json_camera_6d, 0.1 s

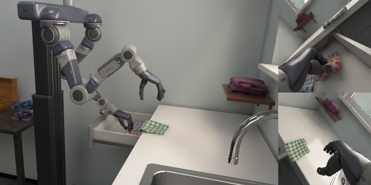R 54 22 1164, -5 96 26, 98 0 19, 65, tips 15 7 124, 21 87 126, 4 86 125, -12 87 122, -28 89 109. L -66 234 1543, 31 94 15, -92 25 31, 0, tips 14 -39 125, 22 -53 126, 5 -54 127, -13 -47 122, -27 -49 110. Base. Camera 1442, 5 -97 -25
{"right": {"position": [0.054, 0.022, 1.164], "rotation": [-0.185, -0.263, 0.947, 0.982, -0.003, 0.191], "gripper": 0.065, "thumb": [0.015, 0.007, 0.124], "index": [0.021, 0.087, 0.126], "middle": [0.004, 0.086, 0.125], "ring": [-0.012, 0.087, 0.122], "little": [-0.028, 0.089, 0.109]}, "left": {"position": [-0.066, 0.234, 1.543], "rotation": [-0.251, 0.228, -0.941, -0.918, 0.253, 0.306], "gripper": 0.000, "thumb": [0.014, -0.039, 0.125], "index": [0.022, -0.053, 0.126], "middle": [0.005, -0.054, 0.127], "ring": [-0.013, -0.047, 0.122], "little": [-0.027, -0.049, 0.110]}, "base": [0.000, 0.000, 0.000]}

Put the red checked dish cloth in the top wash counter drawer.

{"right": {"position": [0.054, 0.022, 1.164], "rotation": [-0.185, -0.263, 0.947, 0.982, -0.002, 0.191], "gripper": 0.065, "thumb": [0.015, 0.007, 0.124], "index": [0.021, 0.087, 0.126], "middle": [0.004, 0.087, 0.125], "ring": [-0.012, 0.087, 0.122], "little": [-0.028, 0.089, 0.109]}, "left": {"position": [-0.070, 0.236, 1.544], "rotation": [-0.251, 0.229, -0.940, -0.920, 0.246, 0.306], "gripper": 0.000, "thumb": [0.021, -0.083, 0.100], "index": [0.018, -0.028, 0.114], "middle": [0.005, -0.040, 0.118], "ring": [-0.013, -0.047, 0.122], "little": [-0.028, -0.050, 0.110]}, "base": [0.000, 0.000, 0.000]}
